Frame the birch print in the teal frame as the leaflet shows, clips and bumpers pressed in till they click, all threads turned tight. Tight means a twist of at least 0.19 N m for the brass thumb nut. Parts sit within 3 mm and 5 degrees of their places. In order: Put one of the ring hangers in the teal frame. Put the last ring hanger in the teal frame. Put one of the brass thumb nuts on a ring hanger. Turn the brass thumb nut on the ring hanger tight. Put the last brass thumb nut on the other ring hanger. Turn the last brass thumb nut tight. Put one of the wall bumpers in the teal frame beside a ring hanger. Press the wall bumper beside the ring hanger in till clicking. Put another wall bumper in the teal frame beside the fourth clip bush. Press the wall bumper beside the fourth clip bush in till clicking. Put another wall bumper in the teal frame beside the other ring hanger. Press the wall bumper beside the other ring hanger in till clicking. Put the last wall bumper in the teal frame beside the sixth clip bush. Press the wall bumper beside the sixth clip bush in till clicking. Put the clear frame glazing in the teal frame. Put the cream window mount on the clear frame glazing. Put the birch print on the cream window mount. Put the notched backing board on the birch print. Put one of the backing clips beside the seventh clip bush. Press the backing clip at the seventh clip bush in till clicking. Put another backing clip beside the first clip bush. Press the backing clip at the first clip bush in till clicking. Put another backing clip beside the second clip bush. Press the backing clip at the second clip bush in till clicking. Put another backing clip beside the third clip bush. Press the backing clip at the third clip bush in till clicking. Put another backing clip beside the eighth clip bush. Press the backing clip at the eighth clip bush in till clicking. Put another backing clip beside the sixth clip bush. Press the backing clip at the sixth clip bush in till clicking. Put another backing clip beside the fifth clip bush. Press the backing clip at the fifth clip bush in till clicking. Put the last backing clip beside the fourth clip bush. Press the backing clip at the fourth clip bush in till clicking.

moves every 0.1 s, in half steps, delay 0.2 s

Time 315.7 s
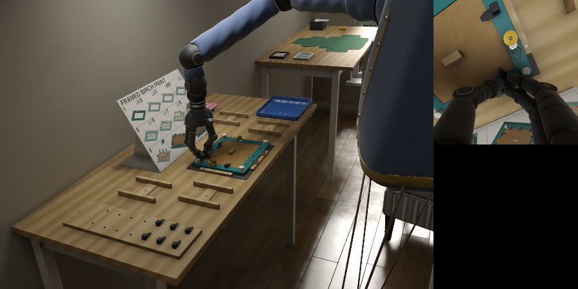C525 R475682627500600500414500448001t500486676i515512677m485507676e560550675

Rt500498499i500499500m500501500
Ri500500501m500501500
Rt500498499i500499500
Rt500497500i500500499
Rt500496500i500500499
Rt500496501
hold
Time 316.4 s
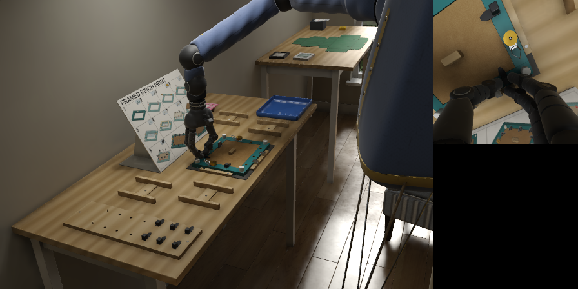C525 R475682627500600500414500448005t500483675i515512678m485507676e560550675

hold
Rt500500501
Rt500501500
Rt500502500
hold
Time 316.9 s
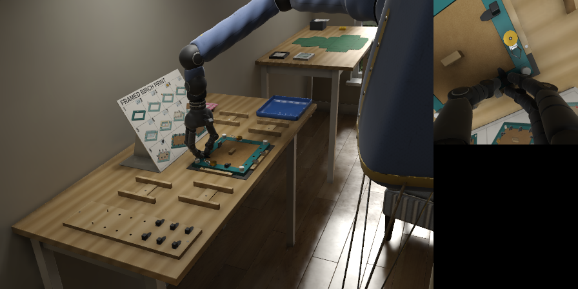C525 R475682627500600500414500448008t500479676i515513677m485507676e560550675

Rt500502499
Rt500498500i500507501m500513502e501512502
R502488499
R502478499i500506501
R498472497498500501500
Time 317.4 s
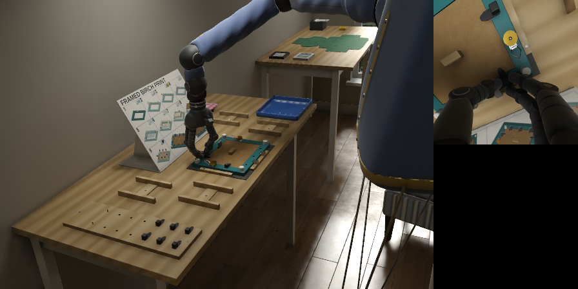C525 R475682627500600501414501448011t500481676i515515677m485513677e560551675

R499474491498500504500
R491480482493500514500
R483488473487500520500
R488494482491500515500
hold
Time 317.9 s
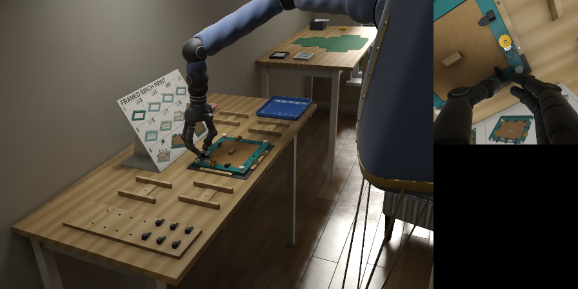C525 R473677625493600496414492449019t500479676i515520678m485520678e564550677

hold
R501498497498500501500
hold
hold
hold
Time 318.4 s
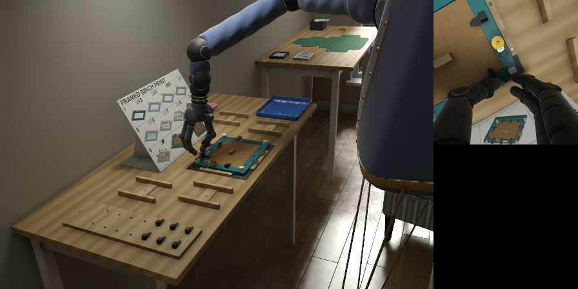C525 R471677623489599493415487449019t500479676i515520678m485520678e568551679

hold
R501500497
R502504499500502500500
R502506499
R502506499
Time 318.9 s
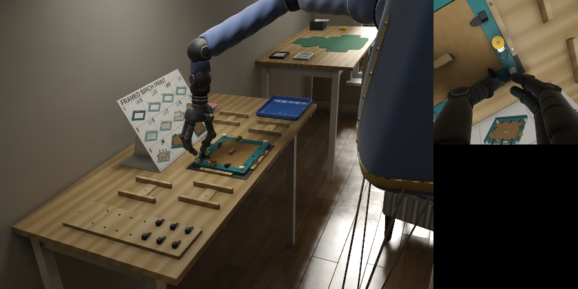C525 R472677623488599493415486449019t500479676i515520678m485520678e569552679

R502508496
R502510496t500499501
R501512497
R501516497t500497502
R501518497
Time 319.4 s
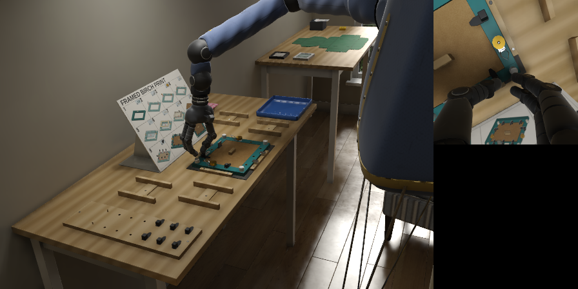C525 R472678624489599493415487450017t500481675i515520678m485520678e568552679

R501520497t500496503
Rt500495503
hold
Rt500494504
Rt500493504
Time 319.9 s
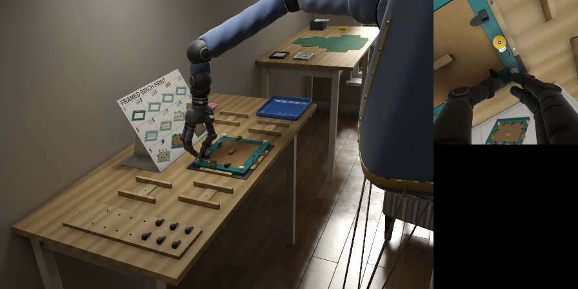C525 R472678624490599494414488450016t500481675i515520678m485520678e567553679

R500518496t500492504i500501500m500501500
R500506496t500491504
R500490493499498503500t500491504i500501500e507494503
R498468478499490503500e497482499
R491450453501480502500t500494502
R483458418504466502500t500503499
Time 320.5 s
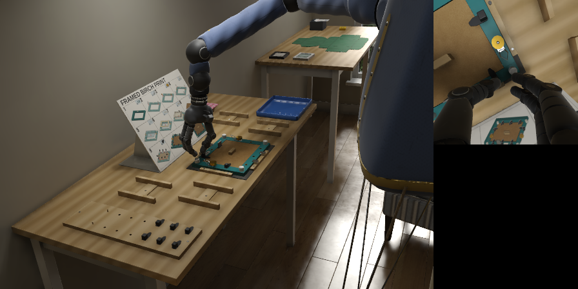C525 R471677623490599494415488449022t500477678i515520678m485521678e567552678

R474482386507454500500t500505498e414494458
R466496374509448499500
R464498371508446497500t500503498e392492432
R467498371506444498500e392490429
R467498371506444498500
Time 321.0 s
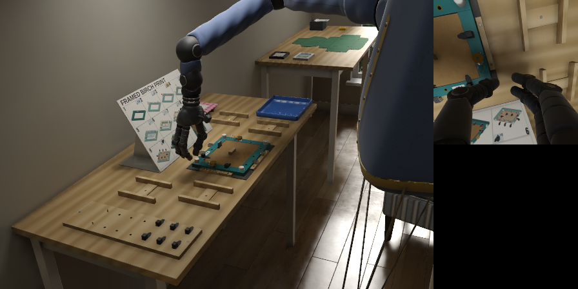C525 R465671600491599495437490423022t500476678i515521678m485521678e550548670

R470500372506446498500
R466494374504446500500e405492412
R468498373503446498500
R467498371503444498500
R466500370503444498500e415494391
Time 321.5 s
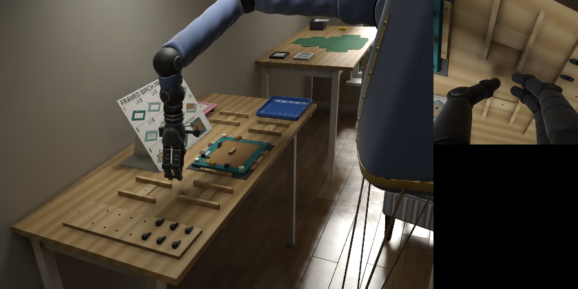C525 R456671566495600497484497401021t500478676i515521678m485521678e521545647

R467504371503446498500e420492383
R470516379503450498500
R475530395503456498500
R482532428502470499500
R491522460500484500500
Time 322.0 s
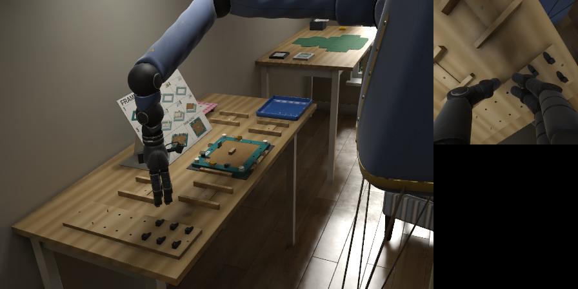C525 R446673531499600500535500406021t500478676i515521678m485521678e497544616

R499508487498494501500
R502500496498498501500
hold
hold
R500506496
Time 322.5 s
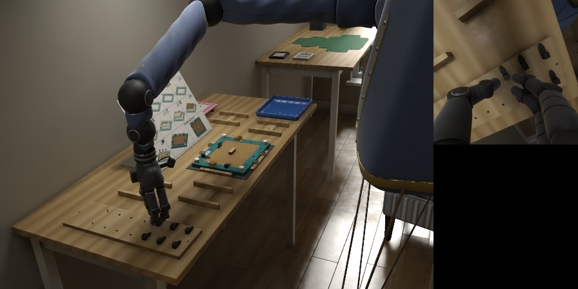C525 R443678521500600500550500413021t500478676i515521678m485521678e492547606

R500516496500498500500
R501520497
R502516499
R502510499
R502506499
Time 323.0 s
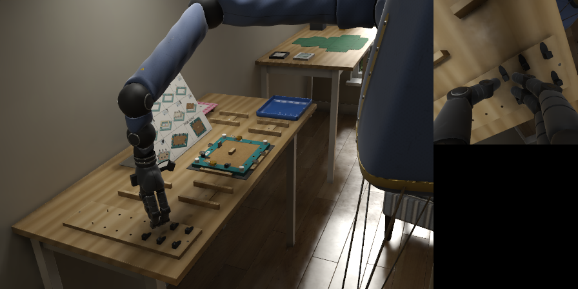C525 R443681521501600500551500414021t500478676i515521678m485521678e492550605

hold
R501500497
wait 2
Rt500504500i500495500m500495500
Rm500494500
Rt500504500i500495500
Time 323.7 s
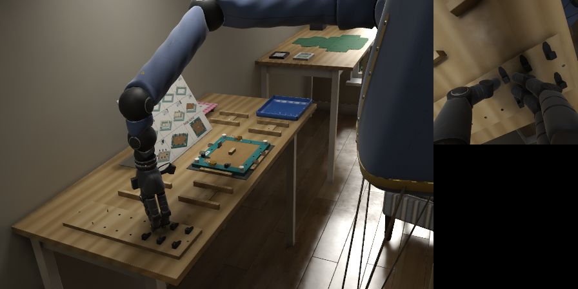C525 R443683521500600500550500414021t500478676i515521678m485521678e492551605

Rt500504500i500494500m500494500
Rt500504500i500495500m500494500
Rt500504500i500494500m500494500
Rt500502500i500499499m500494499
Ri500498499m500499499
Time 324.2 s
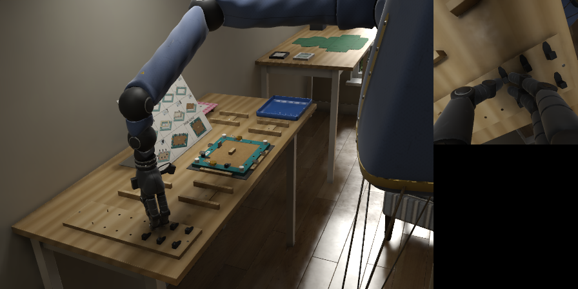C525 R443683521500600500550500414007t500484676i515513679m485513678e492551605

Rt500504498i500495498m500498499
Rt500505498i500494498m500498499
hold
Rt500505498i500494498m500498499
hold
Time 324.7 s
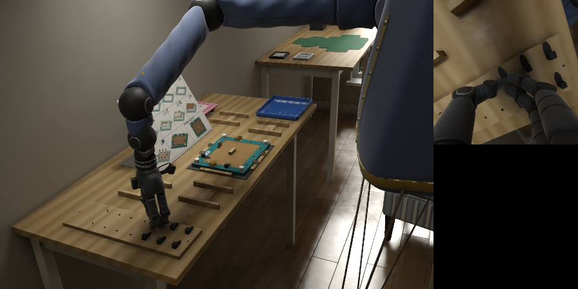C525 R443683521500600500550500414003t500485676i515513678m485508677e492551605

R502494499i500493498
R502488499
R501478497
R502468499
R507446510500504500500
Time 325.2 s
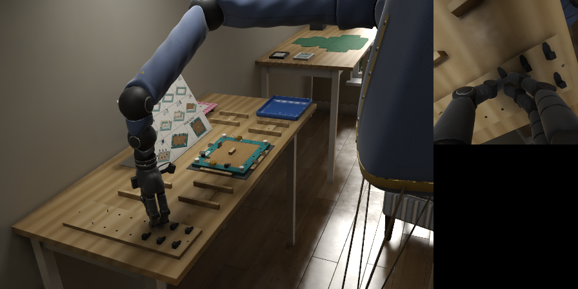C525 R443683521500600500550500414001t500486676i515513679m485507677e492551605

R513432527500512500500
R521444562500524500500
R533470591502534499500e544484583
R537488609502540499500e554494591
R539494615502542499500e563504597
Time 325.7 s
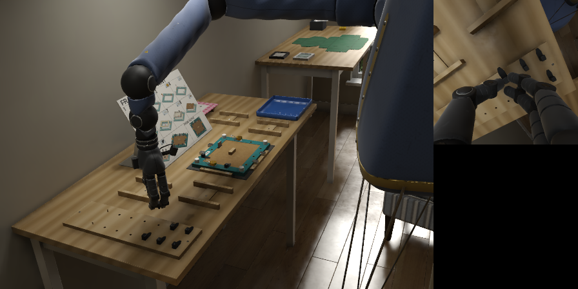C525 R445670528500600500542500409001t500486676i515512679m485507676e497543615

R540498617500544500500e571506599
R539498615500544500500e575506594
R540498617501544497500e578506590
R542498616501544497500
R537496616502544499500
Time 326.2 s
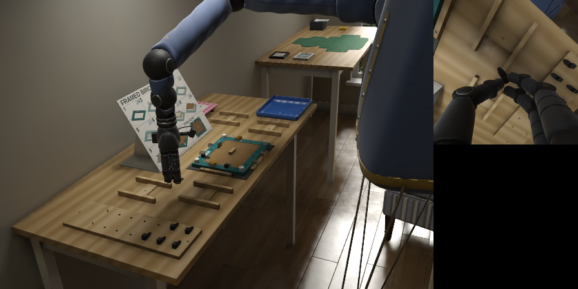C525 R456668560499600500503500400001t500486676i515512679m485507676e515542641

R540500617502544499500e585504573
R540498617502544499500e588500569
R540496617502544499500e590502566
R540494617502544499500e591504560
R540496617502544499500e591506556
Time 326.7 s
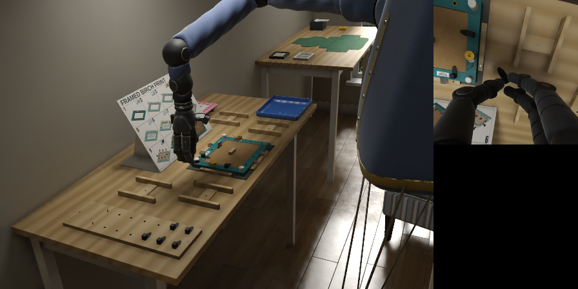C525 R467669593500600499461500408001t500486676i515512679m485507676e539543663

R540498617503544501500e591508548
R539498615503544501500e588504543
R536508608502542499500e577510538
R531516596502536499500e563514528
R525534567502526499500e539522516
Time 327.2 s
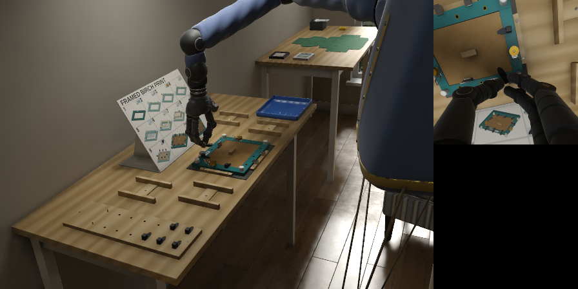C525 R478669626500600500427500432001t500486676i515512679m485507676e564544677

R514540536501514502500e517520508
R506532513501506502500
R503520501
hold
hold
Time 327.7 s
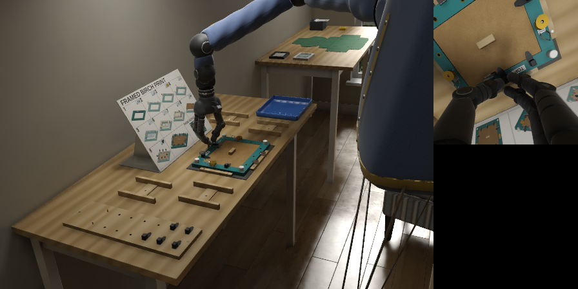C525 R483677643500600500414500449001t500486676i515512679m485507676e574548681

R501496497
hold
hold
R500500496
R498504497502502499500
R499504498t500503499i500492497
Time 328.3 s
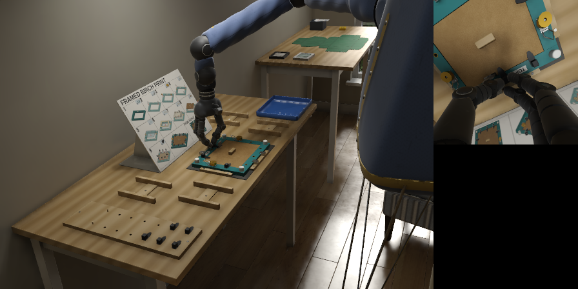C525 R483678643500600500414500449001t500486676i515512679m485507676e574549681

R501502497
R503502498
R503502498
R502504499
R501504497
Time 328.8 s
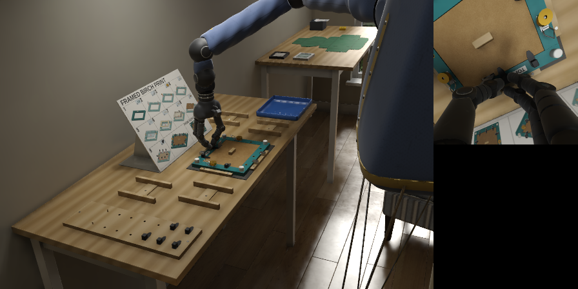C525 R482680643500600501414501449001t500486676i515512679m485507676e573549681

R501502497
R502502496
hold
R502500496
R501496497
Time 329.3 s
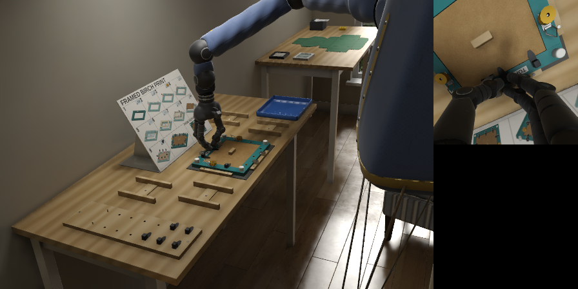C525 R482682643500600501414501449002t500485676i515511678m485507676e572550681

hold
hold
hold
hold
hold
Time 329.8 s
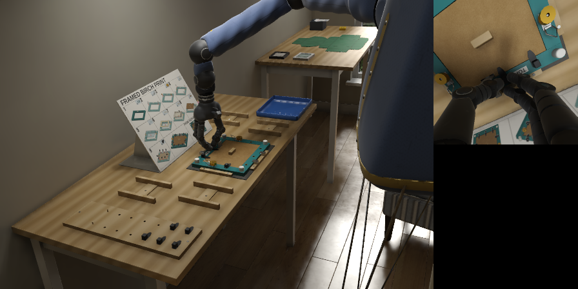C525 R482682643500600501414501449002t500485676i515511678m485507676e572550681

Rt500498499i500499500
Ri500499500
Rt500498499i500499500
Rt500497500
Rt500496501
R503498498t500496501i500500499
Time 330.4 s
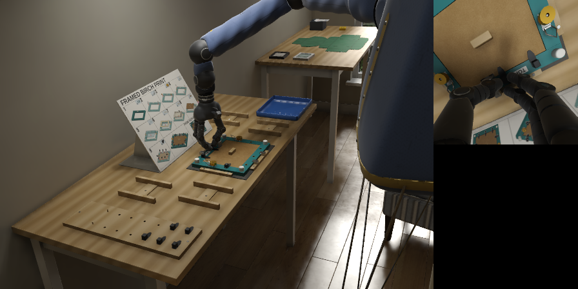C525 R482682643500600501414501449004t500482676i515511679m485507676e572550681

hold
Rt500497502
Rt500499501
Rt500500501
Rt500501501i500500501
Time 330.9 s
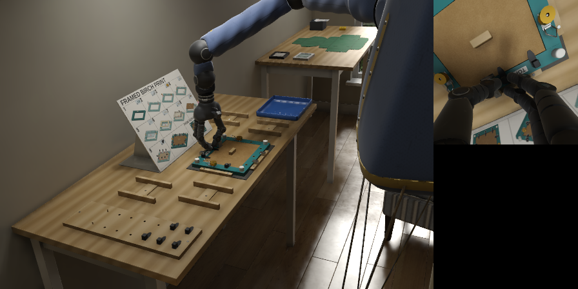C525 R482682643500600501414501449007t500480676i515511678m485507676e572550681

Rt500502500
hold
R502496496t500499500i500506500m500511502e504512502
R501488497i500507499
R501478497t500498500m500509501
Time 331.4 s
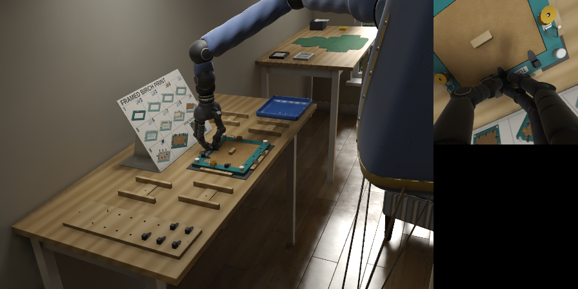C525 R483682643501600501414501449005t500482677i515512679m485507677e572550681

R500472496499500503500i500503500
R500478493496500505500i500501500
R495484484492500513500i500499500
R489490479487500520500
R492494484491500515500t500501500
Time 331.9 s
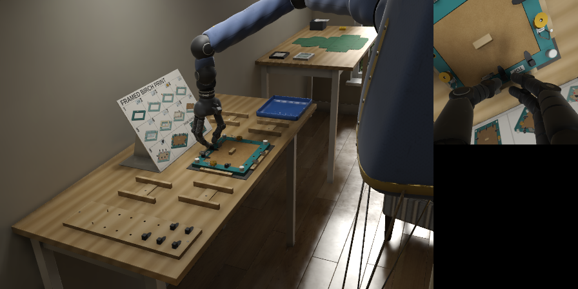C525 R482677642497600498414497449015t500480677i515519678m485517678e575550682

hold
R498498497499500503500
hold
hold
R503496498
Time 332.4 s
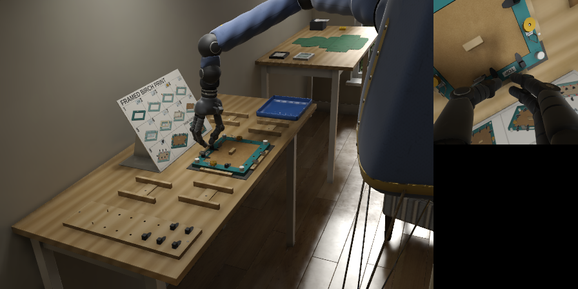C525 R480677639488599493415487450014t500481677i515518678m485517678e582552684

hold
R503496498
R503496498
hold
hold
R501500497
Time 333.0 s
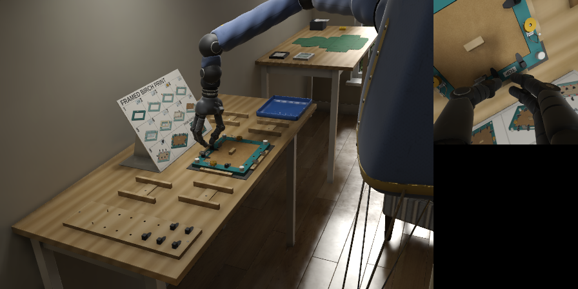C525 R480677639488599493415486450014t500481677i515518678m485517678e583552684

R501502497
R502504499
R502506499
R502506496t500499500
R501510497
R501512497t500498501
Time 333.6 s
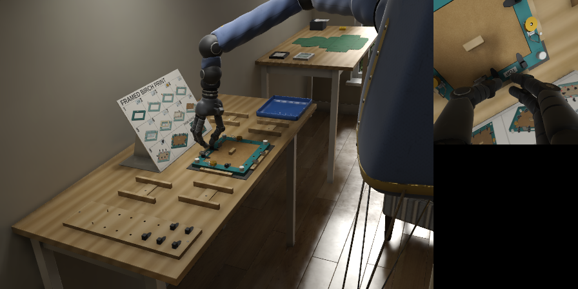C525 R480678640488599493415487450013t500482676i515518678m485517678e583552684

R501514497
R501518497498500501500t500497502
R500520496t500496503
Rt500495503
hold
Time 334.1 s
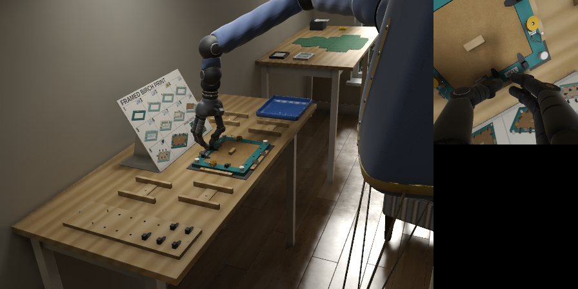C525 R481678640489599494414487450012t500483675i515518678m485517678e582553684

R500518496t500494504
Rt500493504
R500516496t500489504i500503500m500504500
R500506496t500488504
R500492493t500488504m500503500e507494503
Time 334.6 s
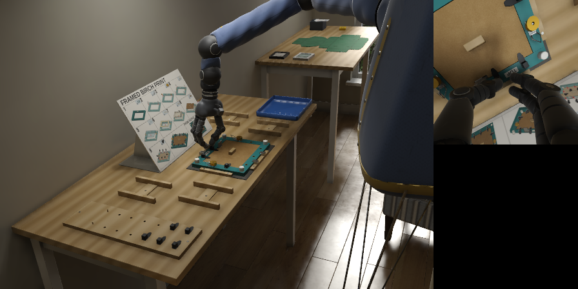C525 R481678640489599494414488450012t500483675i515518678m485518678e582553684

R497468481499494503500t500489504
R493448459501488502500t500491503
R482454428503478501500t500501499
R470476398504468500500t500506498
R462494382506462498500e401496464
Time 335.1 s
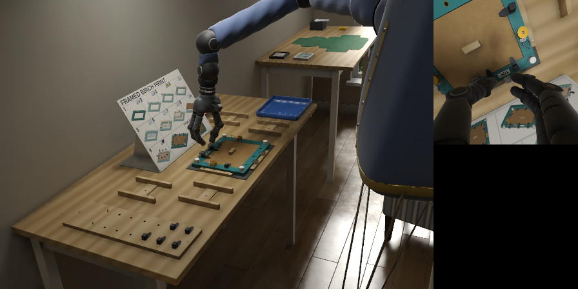C525 R478671634489599493418487444028t500470679i515520678m485521678e581550683

R461500380506460498500t500504498e395496456
R461498380504460500500t500502499e399498454
R464498378504462500500e399498446
R464498378504462500500e398498442
R462496379504460500500e400500434
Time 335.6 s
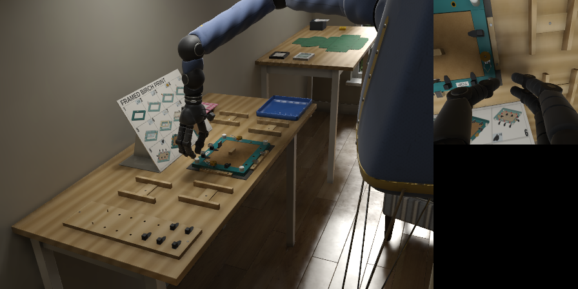C525 R468670602492600495443491418021t500477677i515520678m485521678e555548673

R462496379504460500500
R462498379503460498500e403500420
R462496379503460498500e405494416
R462498379504460500500e410496408
R464500378503462501500e416500407
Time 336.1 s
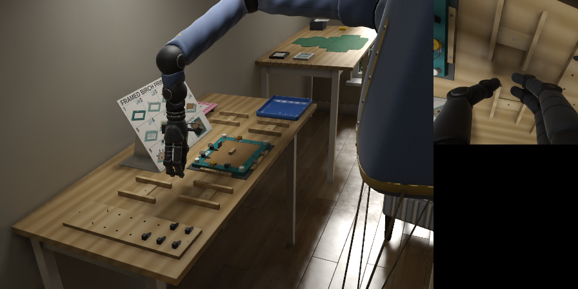C525 R457670570495600497477496403021t500477677i515520678m485521678e527547653

R462498379502462499500e423504402
R460492379502460499500e425496396
R465502380503460498500e429500391
R461498380502460499500
R463506381502460499500
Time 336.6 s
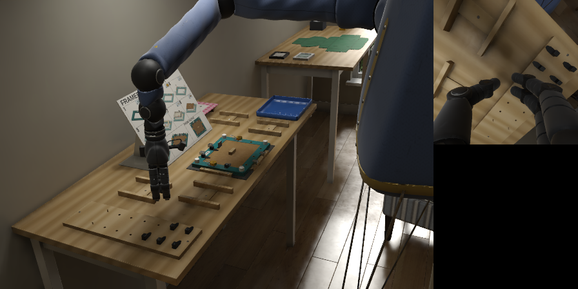C525 R446671537498600498515499401021t500477677i515520678m485521678e503545625

R466522389502464499500
R470534403502470499500e457520397
R481532434500480500500
R490518466500488500500
R500508488
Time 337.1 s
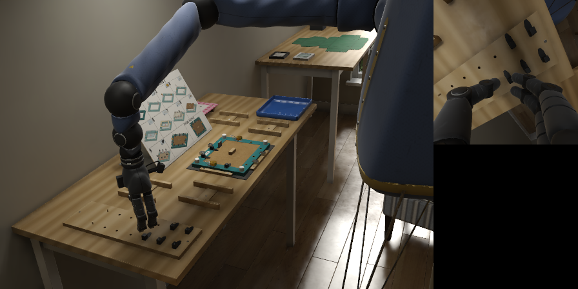C525 R436676508501600500546500411021t500477677i515521678m485521678e488547594

hold
hold
hold
hold
hold
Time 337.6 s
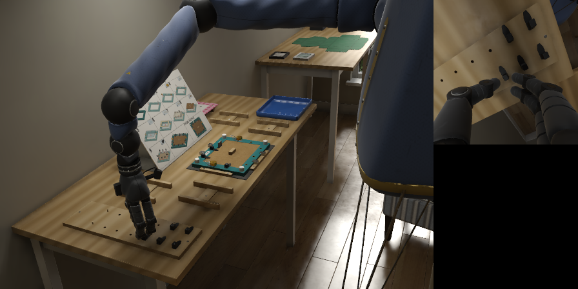C525 R436678505501600500549500413021t500477677i515521678m485521678e486549590

R499498498
R499500498
hold
R501498497
hold
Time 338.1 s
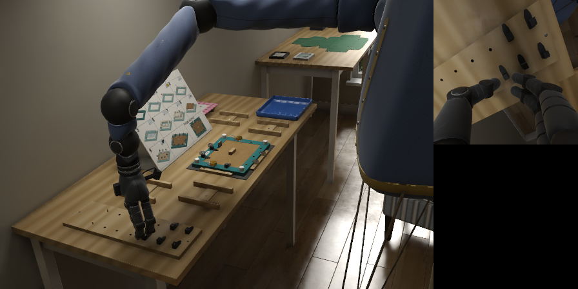C525 R435678505501600500549500413021t500477677i515521678m485521678e486549589

hold
R502508499
R502516499499498503500
R502518499
R502514499
R503512498
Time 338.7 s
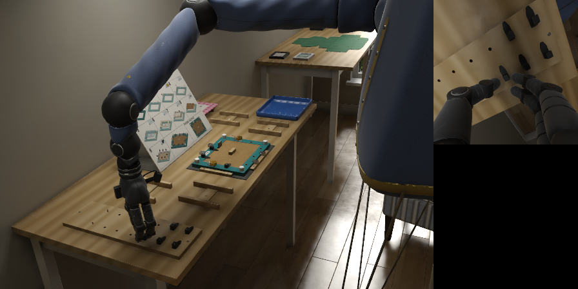C525 R435681505500600500550500413021t500477677i515521678m485521678e486550590

R502508496
hold
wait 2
Rt500505500i500495500m500495500
hold
Rt500505500m500495500
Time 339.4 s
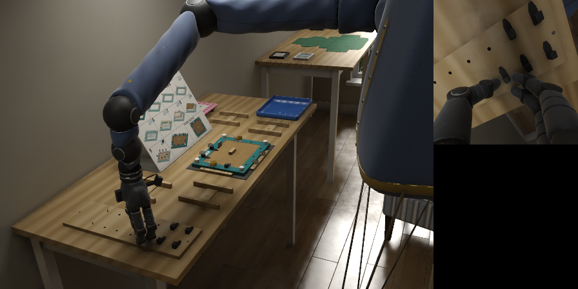C525 R435683505500600500550500413021t500477676i515521678m485521678e486552589

Rt500505500i500495500m500495500
Rt500505500i500495500m500495500
Rt500505500i500495500m500495500
Rt500501500i500499500m500495500
Rm500495500
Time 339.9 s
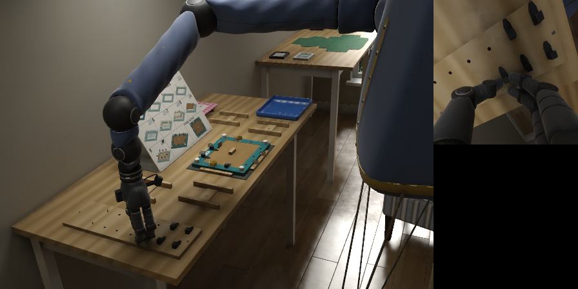C525 R435683505500600500550500413007t500484677i515514678m485514678e486552589

Rt500502499i500497499m500499500
Rt500505498i500495498m500499499
Rt500507497i500493497m500498498
Ri500494498
Rt500505498i500494498
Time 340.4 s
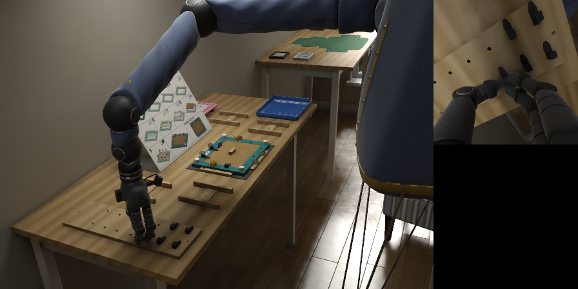C525 R435683505500600500550500413003t500485677i515513678m485509678e486552589

hold
R502496499
R502492499
R502484499
R501474497
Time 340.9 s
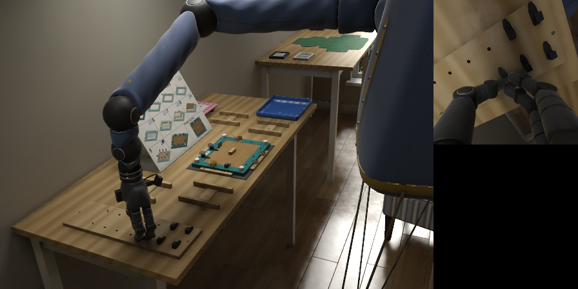C525 R435683505500600500550500413001t500487676i515513678m485507676e486552589

R503456505500502500500
R510434520502506499500
R520434549502516499500e519460555
R532458582500524500500e533474584
R539482608500530500500e544490605
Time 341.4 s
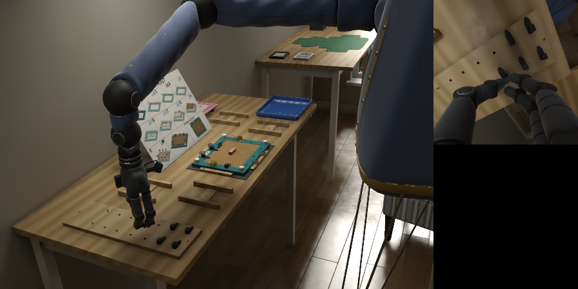C525 R436672509500600500547500412001t500487676i515514678m485507676e487547593

R544494619500534500500
R547498620501536497500
R545500618501536497500e563510605
R545498618502536499500e568502601
R547498620502536499500e574500600
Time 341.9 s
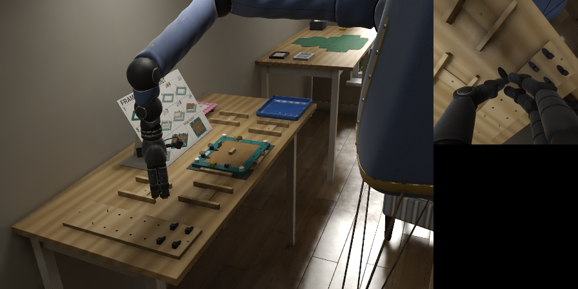C525 R447668539499600500518500402001t500487676i515514678m485507676e500543621

R547496620502536499500e579502597
R545498618502536499500t500504499i500493497e581508588
R544498619502536499500e584504586
R544498619501536497500e588502581
R544496619500536500500e595502577
